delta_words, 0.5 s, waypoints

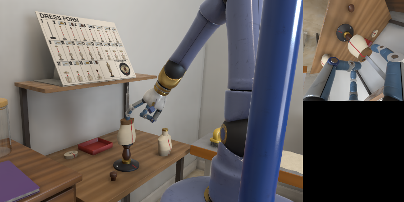R -28 275 920, -44 83 33, -67 -55 49, 67, tips 0 12 123, 49 29 147, -49 28 147. Base. Camera 492, 1 21 98, 100 -4 0

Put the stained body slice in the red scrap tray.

R left 14 down 9 away 10 tipaway 0 open 11t500517479i500500500m500500500 B500500500
